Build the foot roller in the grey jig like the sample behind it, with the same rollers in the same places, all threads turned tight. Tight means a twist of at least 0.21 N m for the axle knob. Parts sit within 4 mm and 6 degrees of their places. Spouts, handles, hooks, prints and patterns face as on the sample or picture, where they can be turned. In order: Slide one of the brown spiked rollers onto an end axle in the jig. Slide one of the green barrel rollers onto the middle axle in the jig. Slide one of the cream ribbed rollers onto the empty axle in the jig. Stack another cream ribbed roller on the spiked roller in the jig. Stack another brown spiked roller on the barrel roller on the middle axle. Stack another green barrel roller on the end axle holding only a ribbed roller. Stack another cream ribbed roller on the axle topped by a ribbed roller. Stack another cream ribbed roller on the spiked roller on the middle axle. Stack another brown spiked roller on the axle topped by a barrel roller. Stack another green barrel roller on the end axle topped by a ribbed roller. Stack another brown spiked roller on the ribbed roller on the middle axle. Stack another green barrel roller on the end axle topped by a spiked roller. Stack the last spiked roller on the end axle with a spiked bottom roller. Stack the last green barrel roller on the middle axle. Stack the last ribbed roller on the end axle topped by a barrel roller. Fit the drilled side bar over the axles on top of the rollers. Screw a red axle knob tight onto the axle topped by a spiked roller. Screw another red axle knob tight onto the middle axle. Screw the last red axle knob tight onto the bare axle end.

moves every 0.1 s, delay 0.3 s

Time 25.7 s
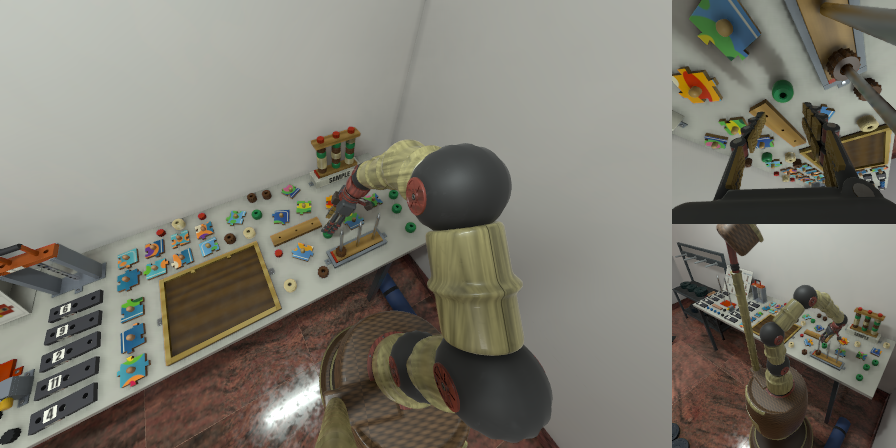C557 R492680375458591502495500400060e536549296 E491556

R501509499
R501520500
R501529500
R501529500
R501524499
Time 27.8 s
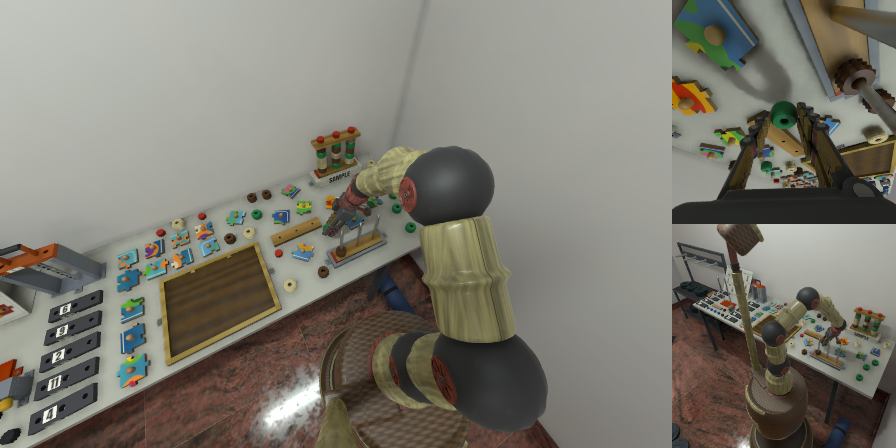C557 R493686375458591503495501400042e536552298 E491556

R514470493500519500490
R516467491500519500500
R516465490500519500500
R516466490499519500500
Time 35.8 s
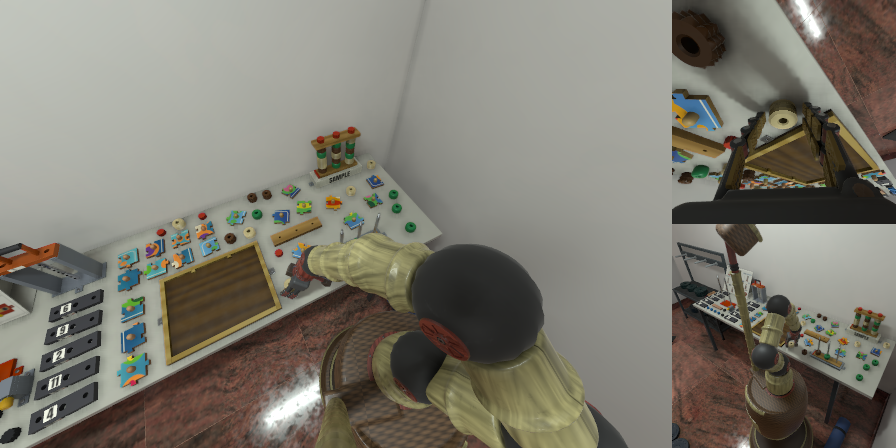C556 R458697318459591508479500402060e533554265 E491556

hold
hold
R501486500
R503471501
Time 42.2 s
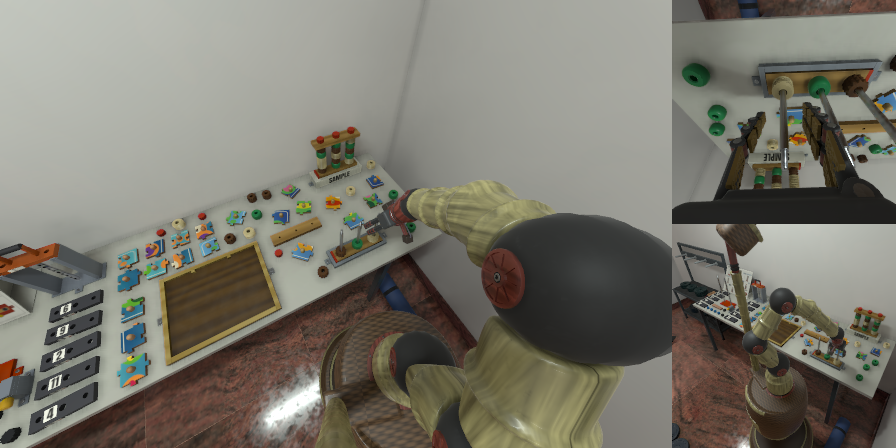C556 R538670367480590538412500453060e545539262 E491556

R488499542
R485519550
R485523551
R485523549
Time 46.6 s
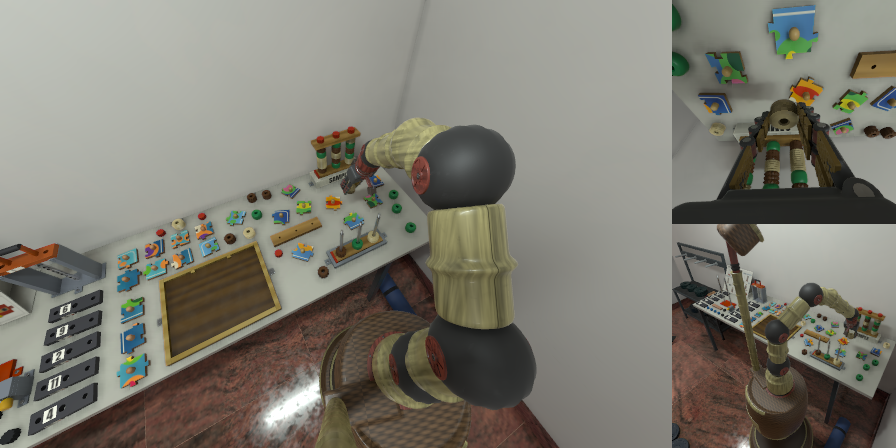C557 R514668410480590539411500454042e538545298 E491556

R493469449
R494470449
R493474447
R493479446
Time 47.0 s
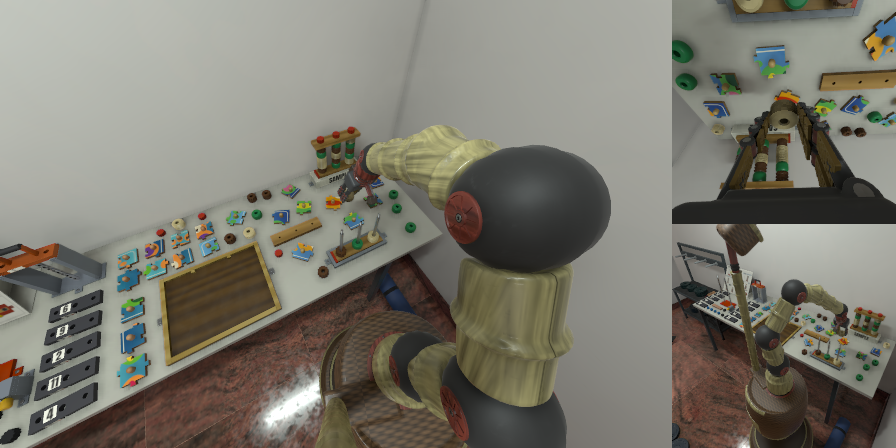C556 R511656390480590539411500454042e540537277 E491556

R492487445
R493492448
R495497460
R497500473
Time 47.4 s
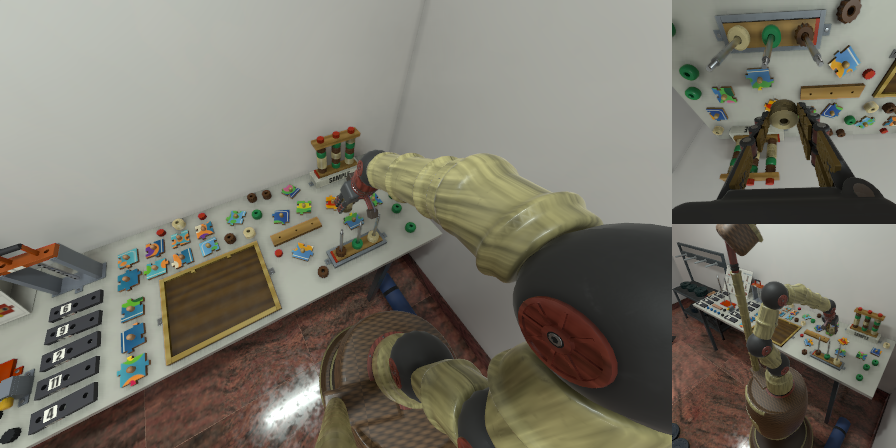C556 R508645369480590539411500454042e544533253 E491556

R498501485
R499500492
hold
hold
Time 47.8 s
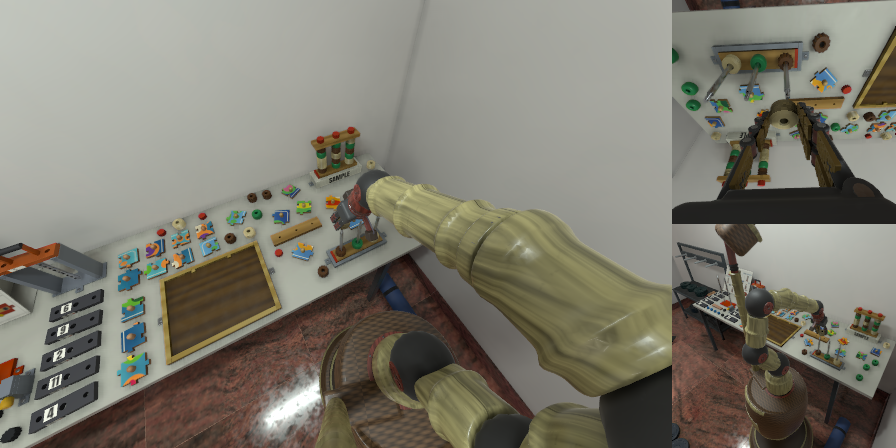C556 R505644352480590538411500454042e549533239 E491556

hold
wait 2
R501505500
R500512501
R500517501
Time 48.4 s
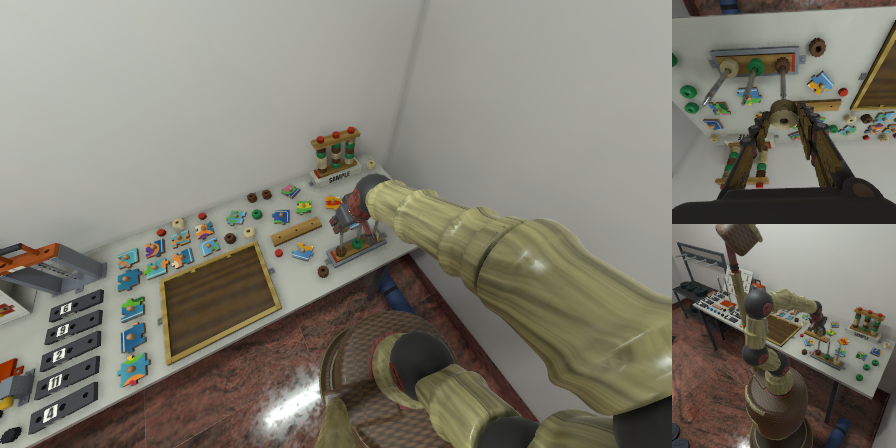C556 R505644350480591538411500454042e550533238 E491556

R501516500
R501515499
R501515498
R501520498
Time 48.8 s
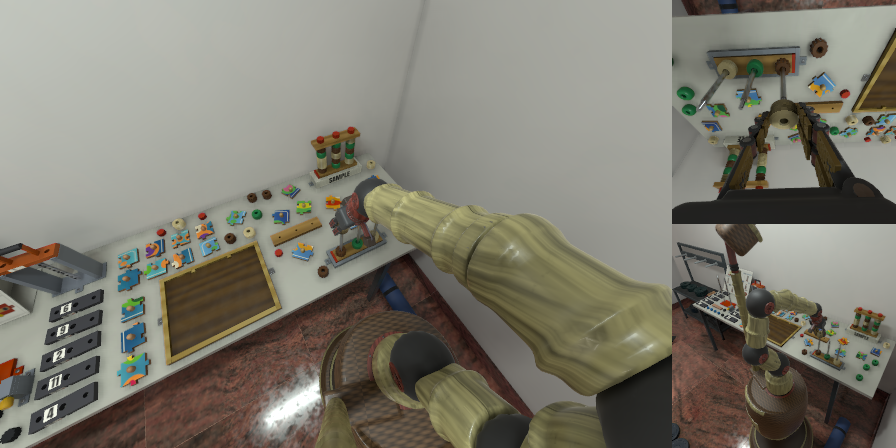C556 R504649351480591537411500454042e549534241 E491556

R502525499
R502534499
R501540499
R501543498
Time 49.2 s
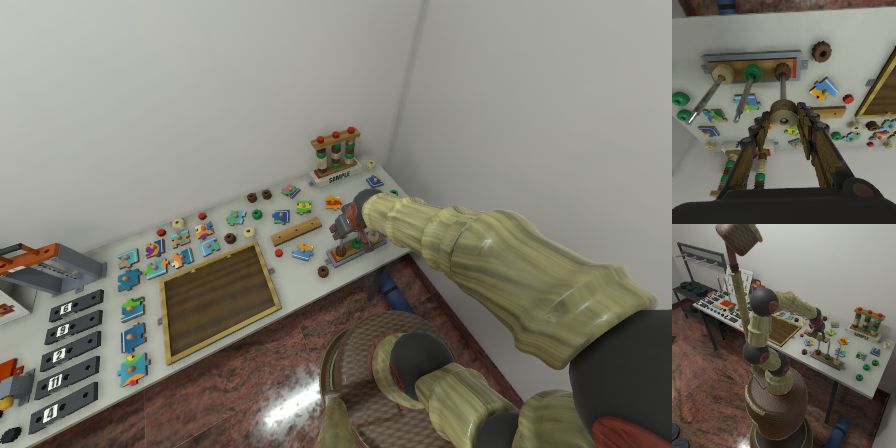C556 R504657351480590538411500454042e548534245 E491556

R501541498
R501532498
R501522499500500500517
R501512499
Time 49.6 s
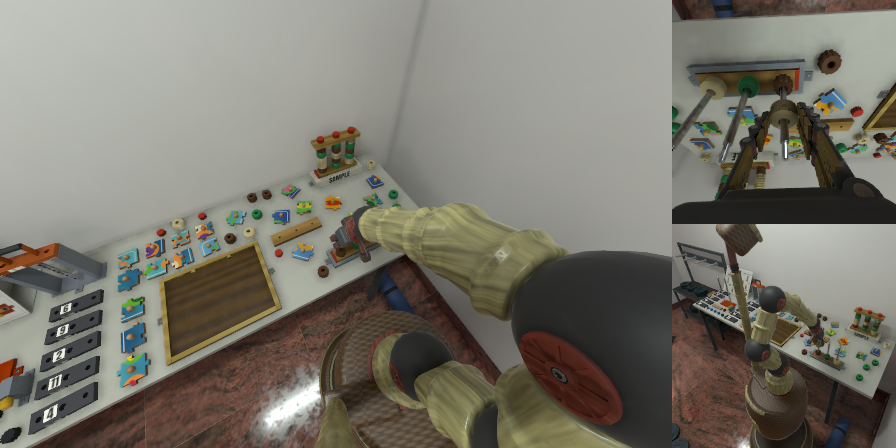C556 R504673351480591537411500454042e544537255 E491556

R501506499
R501501499
hold
hold
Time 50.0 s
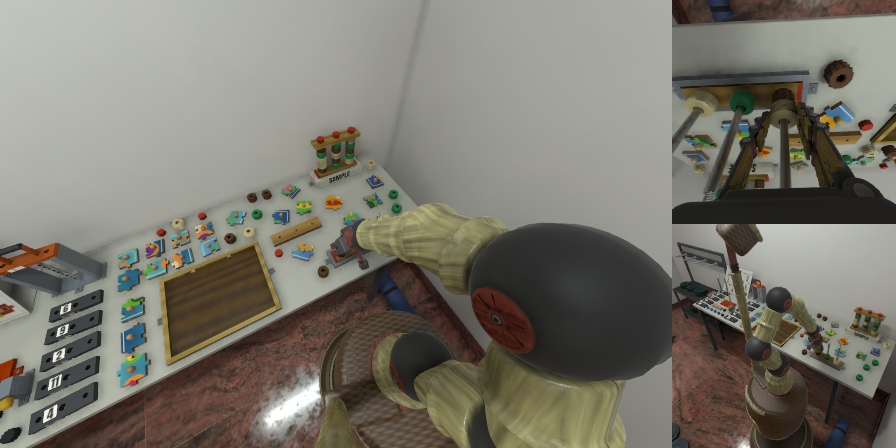C556 R504684350481591537411500454042e541541262 E491556

hold
hold
hold
R502486499
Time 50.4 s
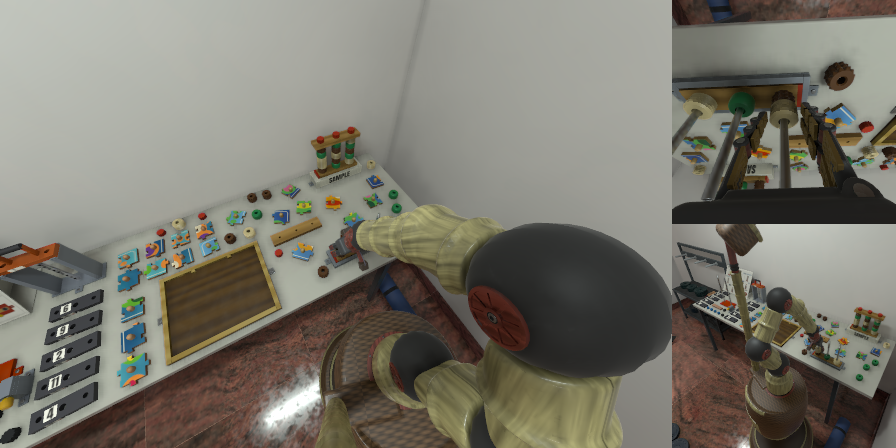C556 R504685350480591537411500454059e541541262 E491556

R503472495
R509463484
R514465473500499500500
R510475469500496500500
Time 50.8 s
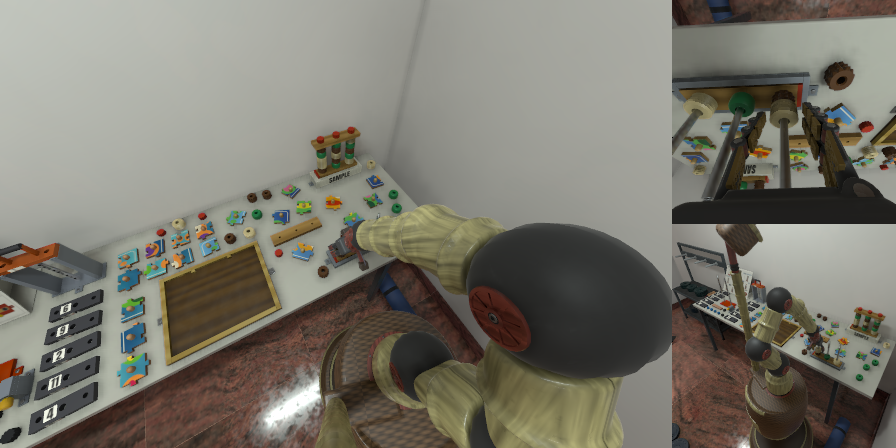C556 R505683350480591537411500454060e541541261 E491556

R503488473500491500500
R497498483500487500500
R494502491499483500500
R491503495499481500500
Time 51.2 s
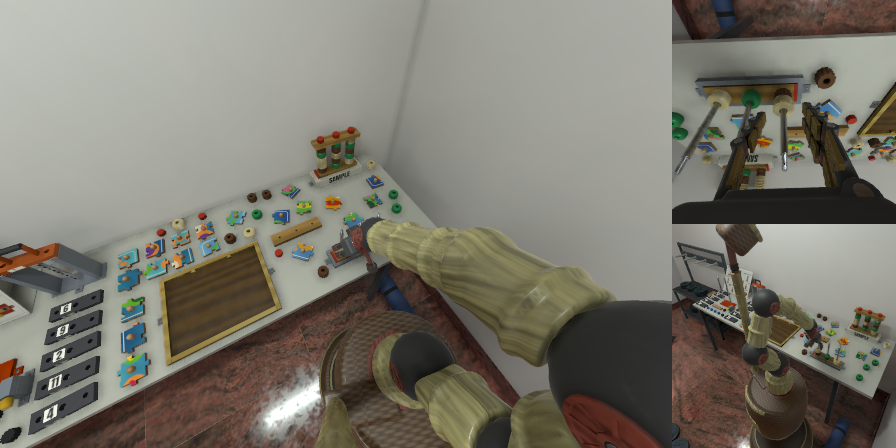C556 R508670341479590537412500452060e548537244 E491556

R489504496500481500500
R488506496500482500500
R488506496500482501500
R488506496500481501500
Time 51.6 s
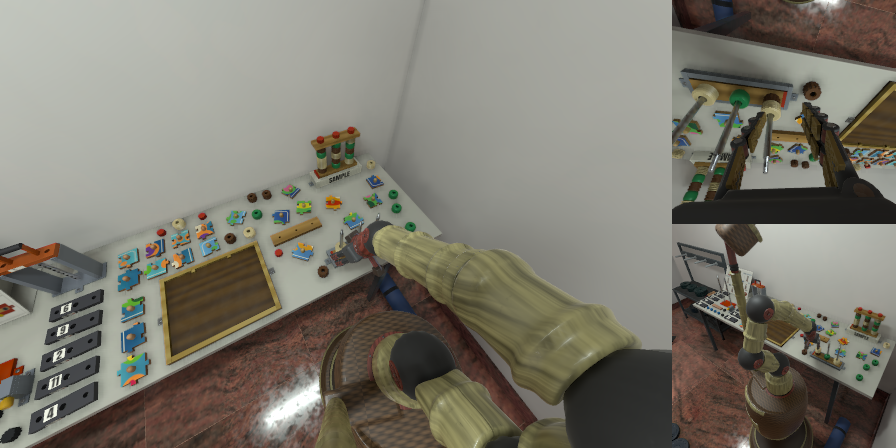C556 R505671336472591531425500433060e549540240 E491556

R488506496500481501500
R487507496500481500500
R487507496500482500500
R487507496500482501500
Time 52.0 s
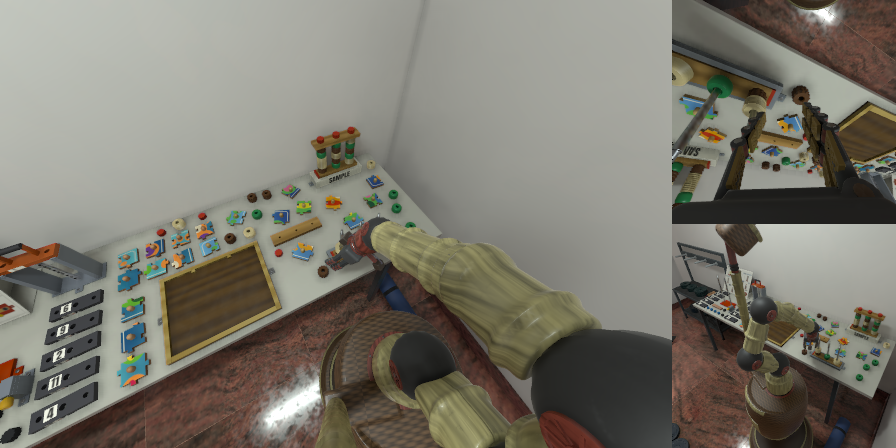C556 R500674335465591523446500416060e547544243 E491556

R488506496500482501500
R489506496500483501500
R490505497500485500500
R492504497500488500500
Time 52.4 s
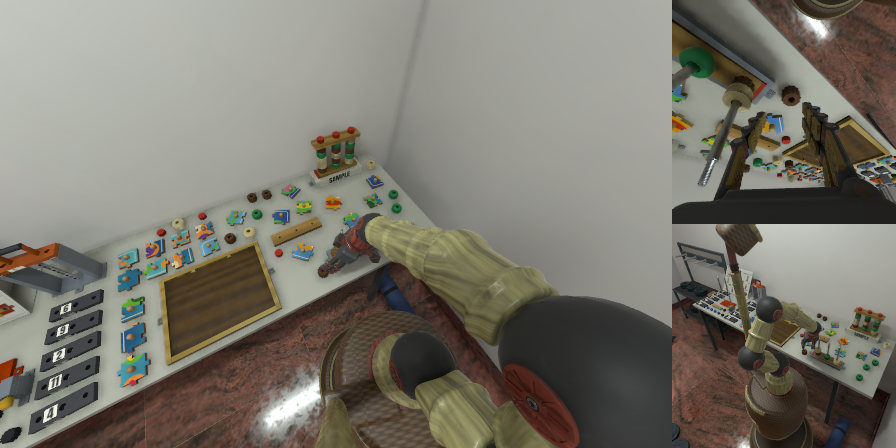C556 R494677334460591512470500405060e545546250 E491556

R495501498501492501500
R498500498501496501500
R500499498500498500500
hold
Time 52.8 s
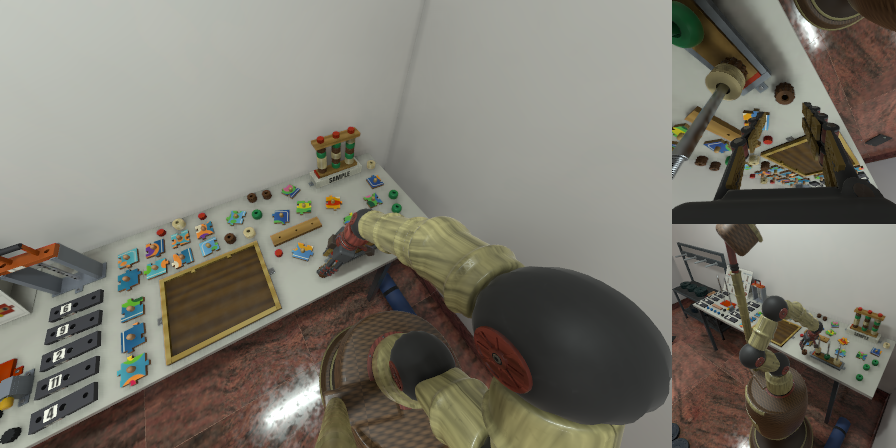C556 R490680333458591503492500400060e543548257 E491556

hold
hold
hold
R501509499
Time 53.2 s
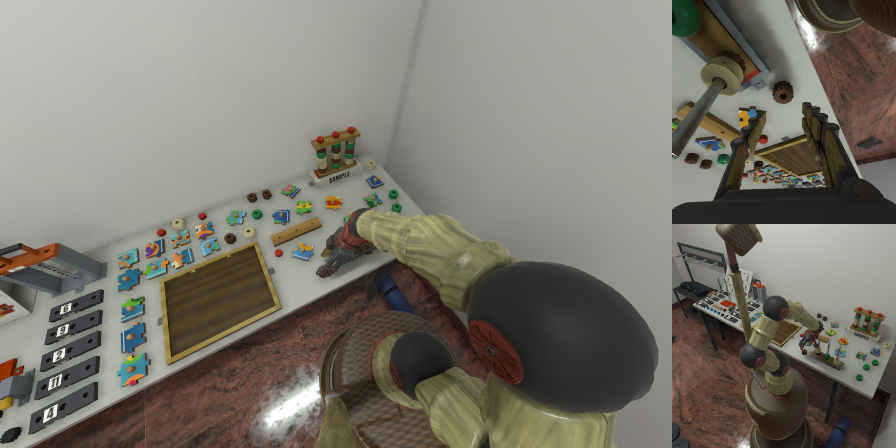C556 R489681332458591502496500400060e543549258 E491556

R500520500
R500528500
R500529500
R501524498
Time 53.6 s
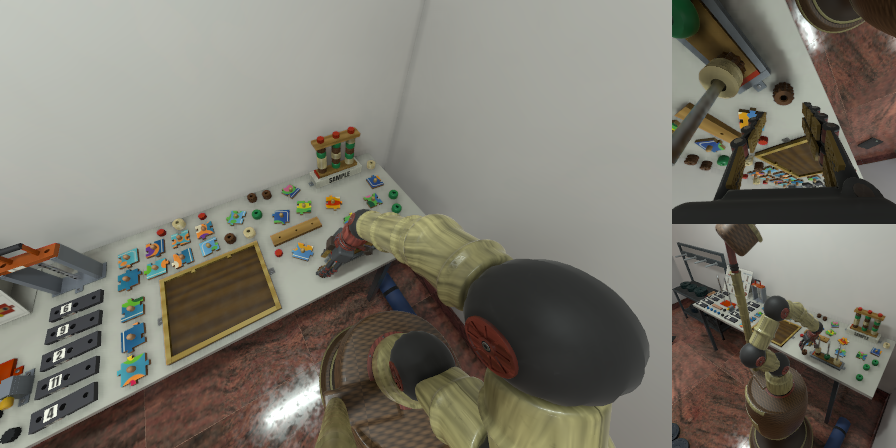C556 R489683332458591501496500400060e543549259 E491556

R501516499501501501474
R501509499
R501505499
hold
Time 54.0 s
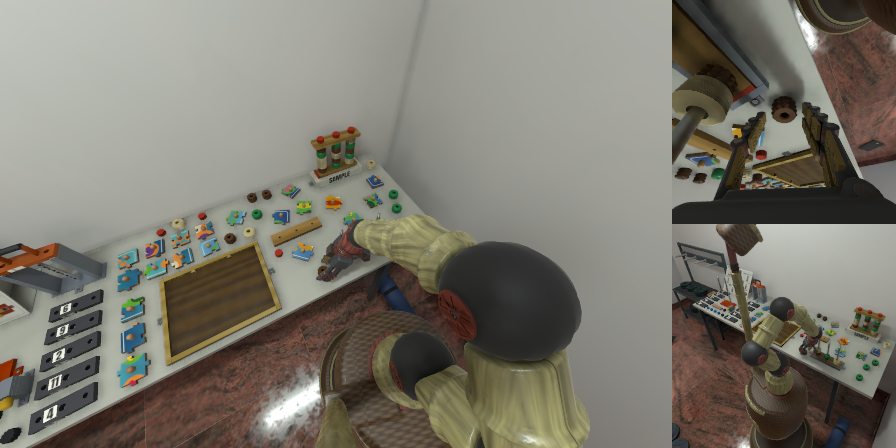C556 R488695332458591501496500400060e540554265 E491556

hold
hold
hold
hold
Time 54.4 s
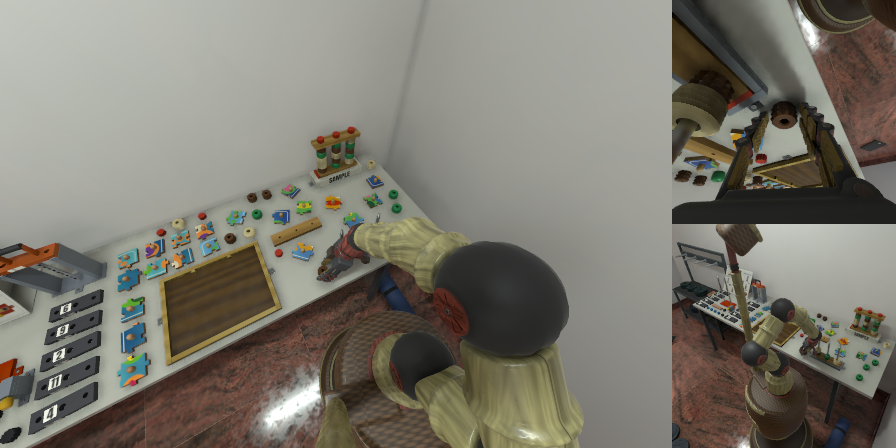C556 R488697332458591502495500400047e540556266 E491556

hold
R501484500
R502469500
R503454501
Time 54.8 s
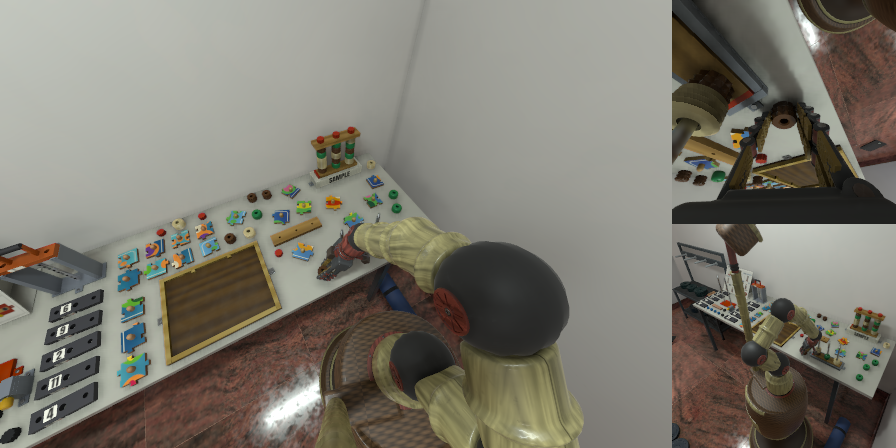C556 R488697332458591502495500400042e540556266 E491556

R504449502500502500500
R504452503500509500500
R505459504499516500500
R506459505499519500500
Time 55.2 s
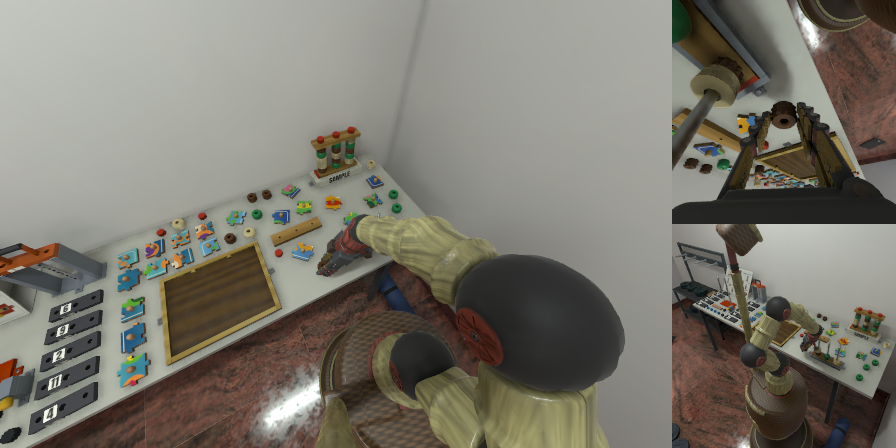C556 R489684333457590503495501400042e542551260 E491556

R508455506500519500500e511491466
R510455507500519500500
R512458508500519500500
R515464512500520500500
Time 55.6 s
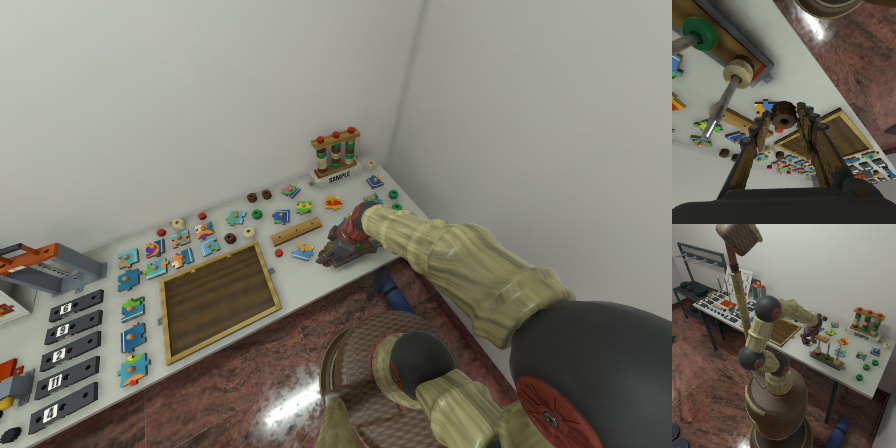C556 R491666335459590512473500404042e546544248 E491556

R518470514500520499500
R522477517500519499500
R527481520500519500500
R532487524500520500500
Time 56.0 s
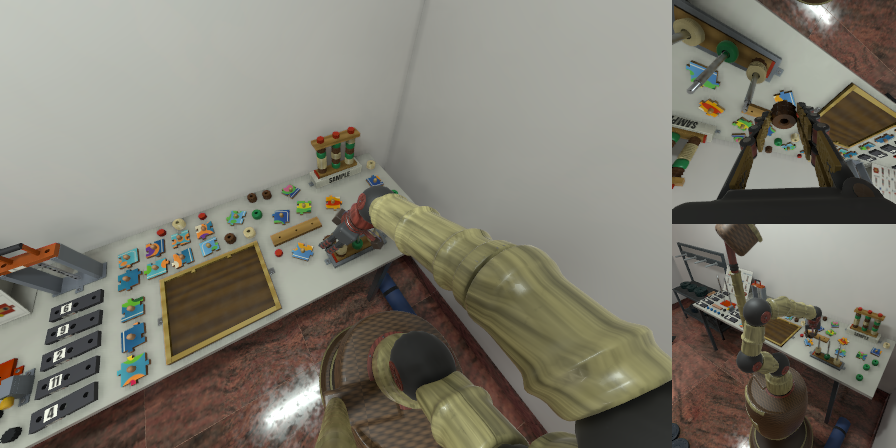C556 R496650339464590523447500415042e550541236 E491556

R535492526500520500500
R536498526500519499500
R534501525501517499500
R527501519501513499500
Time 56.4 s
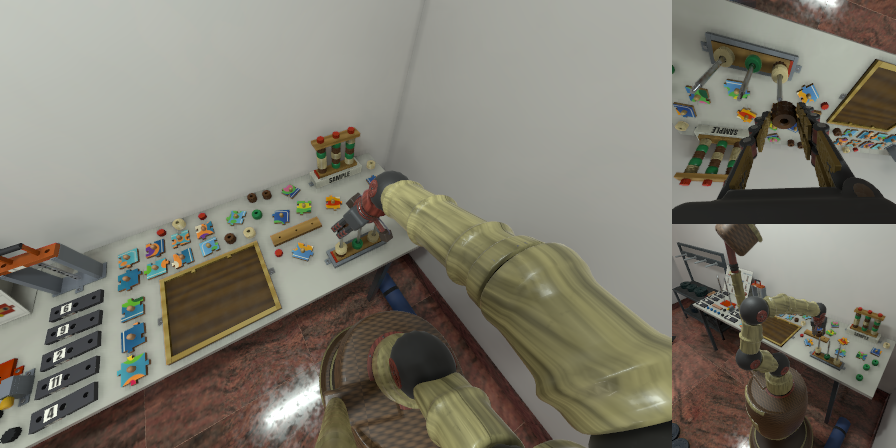C556 R507644348471590531426499433042e549539233 E491556

R518501512501509499500
R510499506
R506499502500502500500
R503499500500501500500
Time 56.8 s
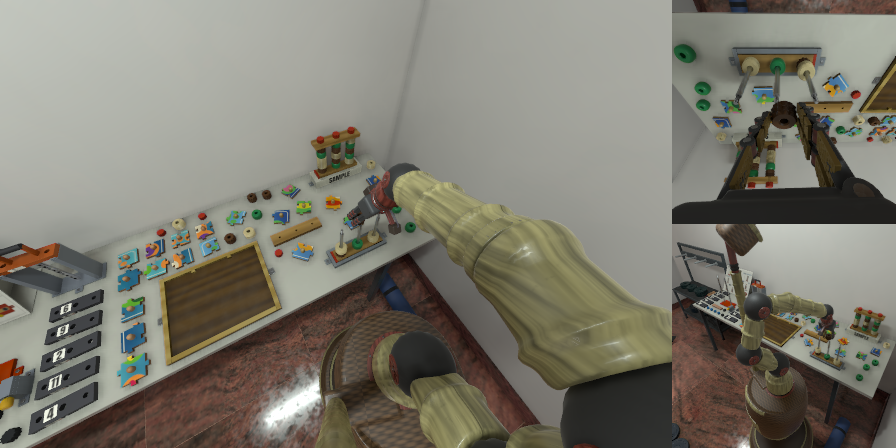C556 R519644357479591537413500451042e546538237 E491556

hold
hold
hold
hold
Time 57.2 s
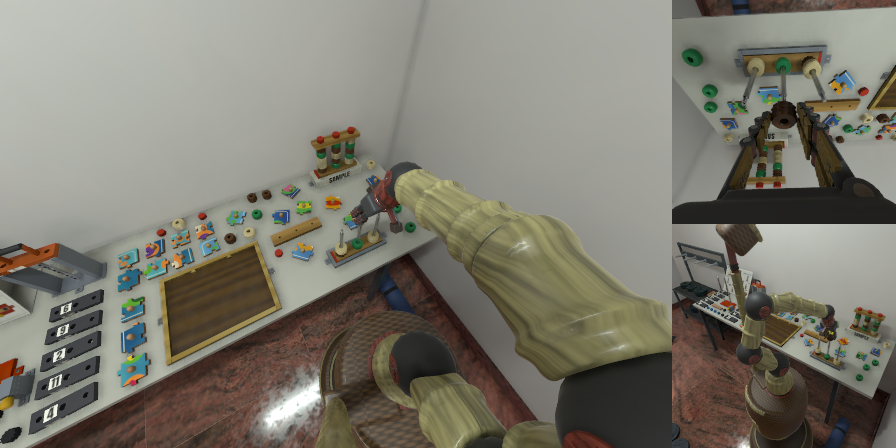C556 R521644358481591538411500454042e546538239 E491556

R500505500
R500512501
R500516500
R501516499
R501515499
R501516499
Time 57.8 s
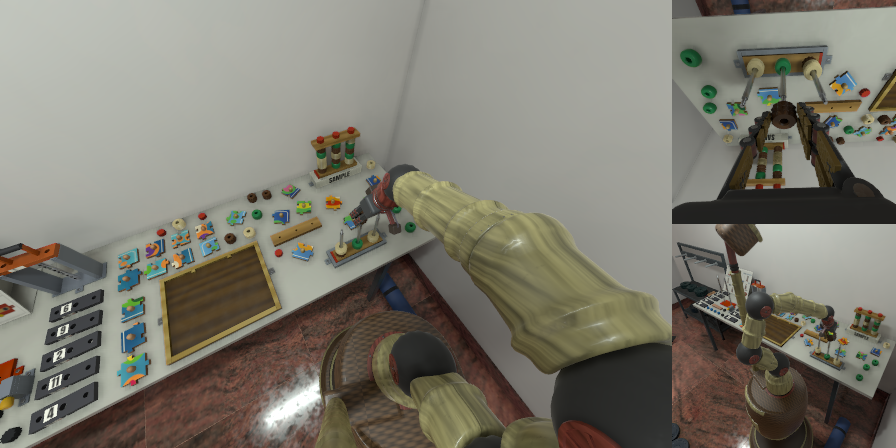C556 R521647359481591538411500454042e546538241 E491556

R501520499
R501525498
R501534499
R501540499
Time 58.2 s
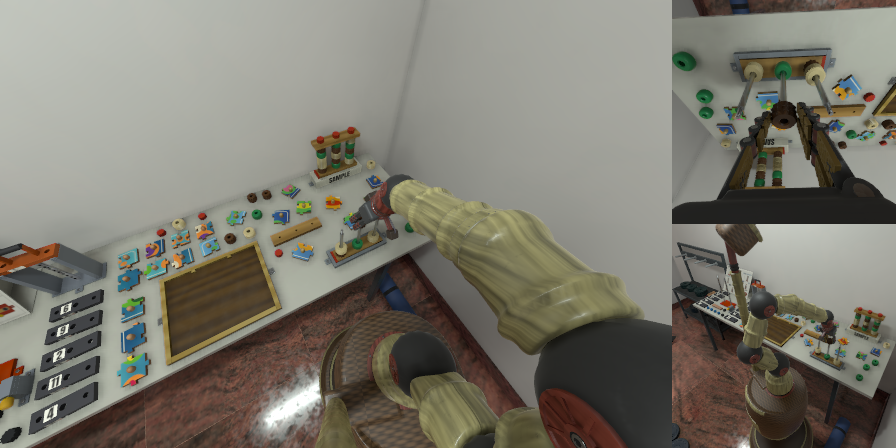C556 R521654359481591538411500454042e545539244 E491556

R501543499
R501540499
R501532499
R501521499501500500518
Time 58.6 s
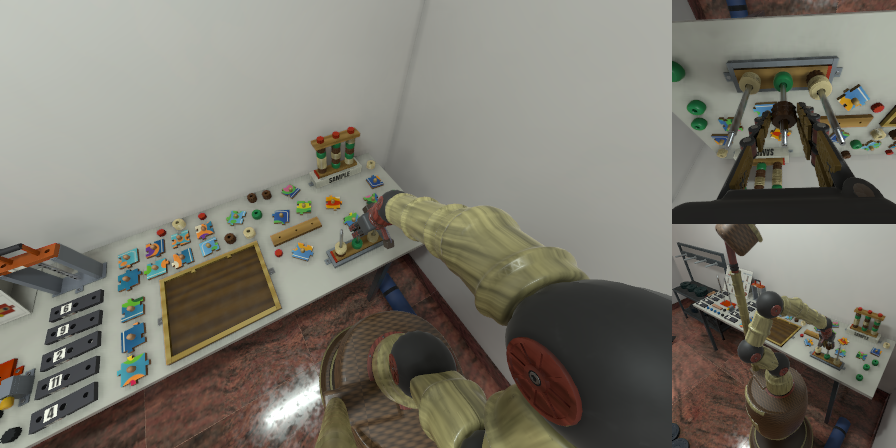C556 R521668359481591537411500454042e544541252 E491556

R501511499
R500506499
hold
hold
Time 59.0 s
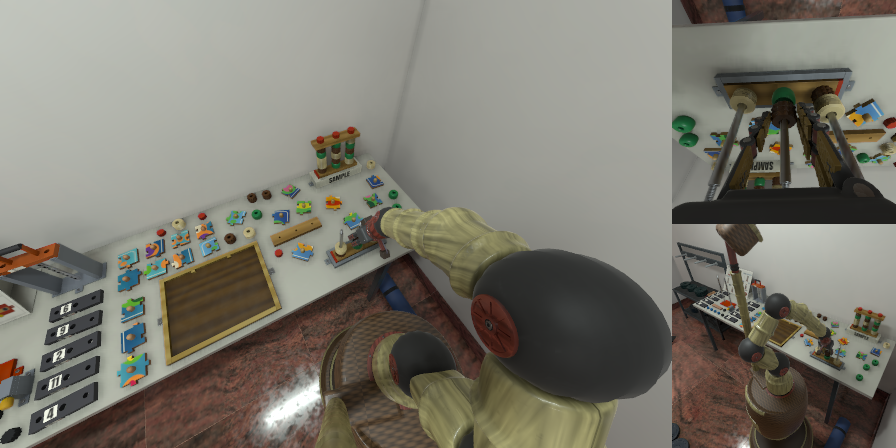C556 R521683359481591538411500454042e543546259 E491556

hold
hold
hold
hold
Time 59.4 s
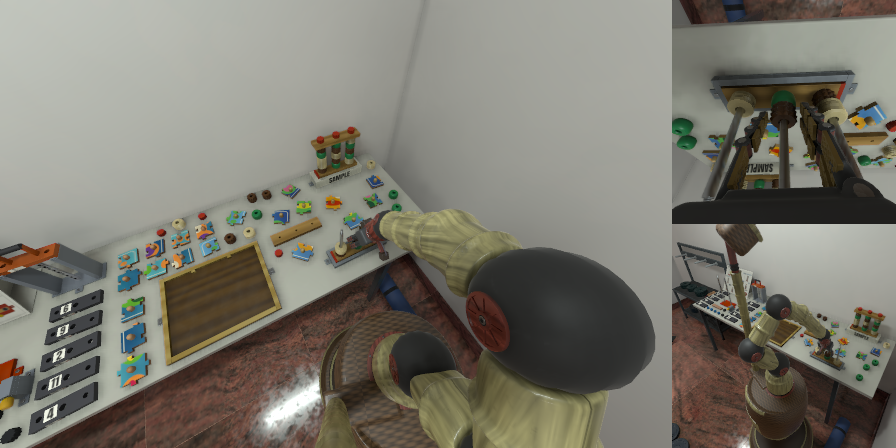C556 R521685359481591538411501454056e543547260 E491556

R502486498
R503473496
R508464485
R516465475e504494454
R529473477500501500500e500500458
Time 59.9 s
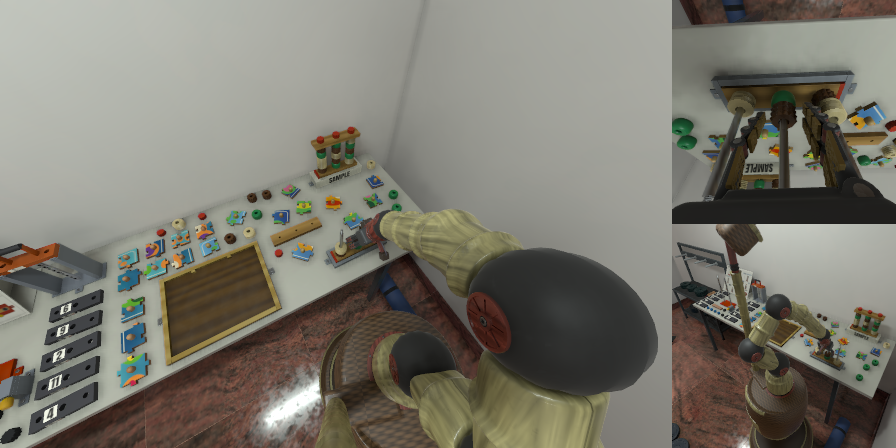C556 R521683358481591538411501454061e543547259 E491556

R539485487499503500500
R544498507499504500500
R544507523499504500500
R545512530499504500500
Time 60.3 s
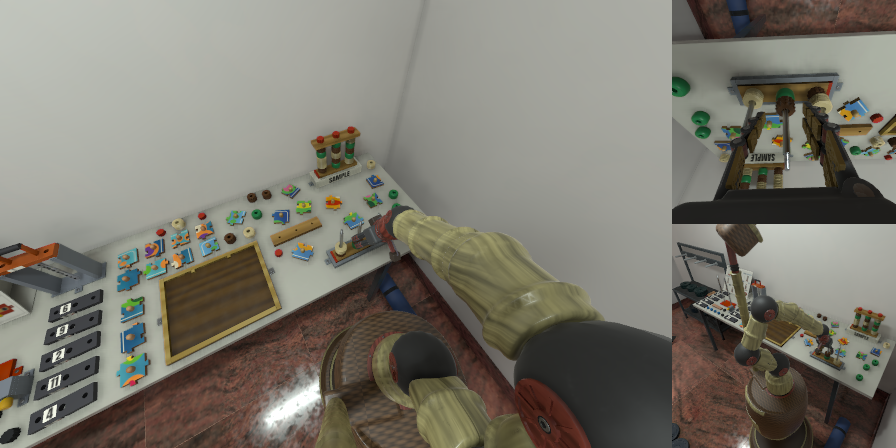C556 R527669351481590539411501454061e545543243 E491556

R545512530500505500500
R545511529501505499500
R545510529501505499500
R545510530500505499500
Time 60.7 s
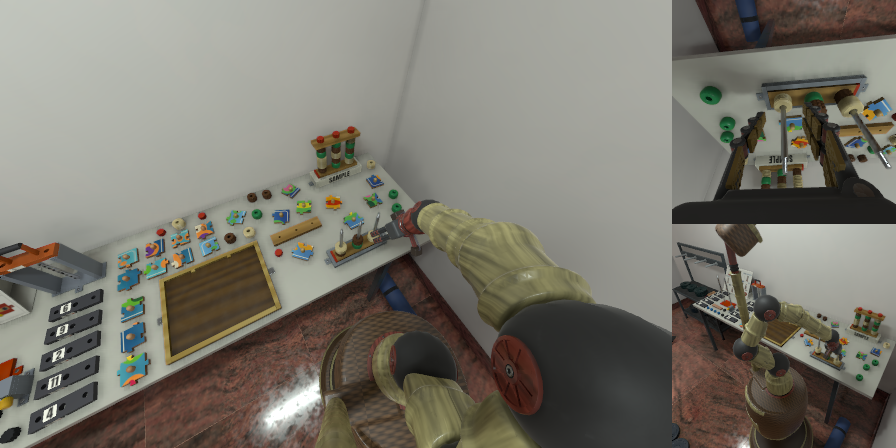C556 R545671358482591538409499458061e543545250 E491556

R544511530500504499500
R541510527501504499500
R536509523501504499500
R527506516501503499500
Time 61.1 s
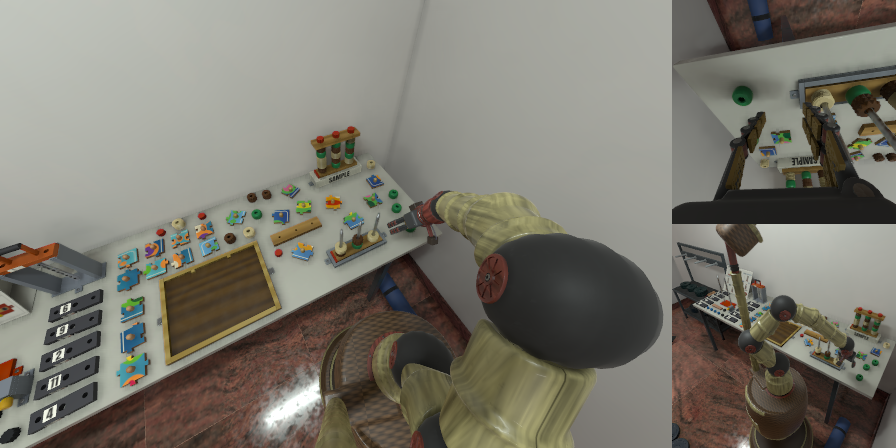C556 R563675370484591539407499464060e548548266 E491556

R517503511
R509501506501502499500
R505500503
hold
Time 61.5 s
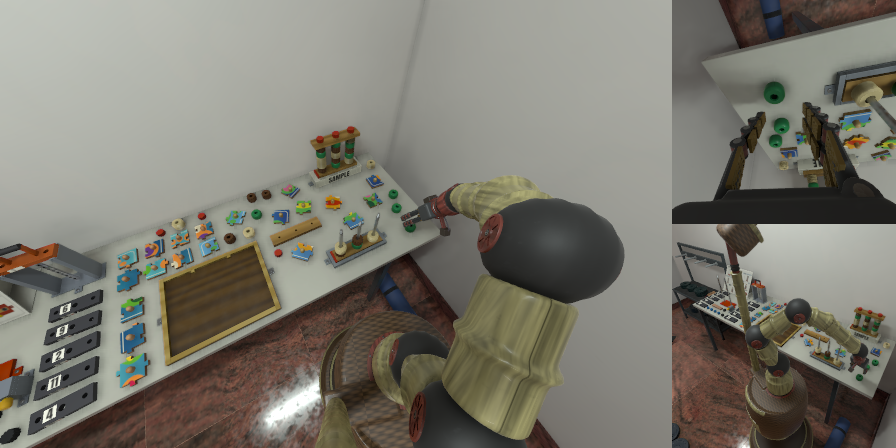C556 R577680379486591540405499468060e554551277 E491556

R500499499500500500500
hold
hold
hold
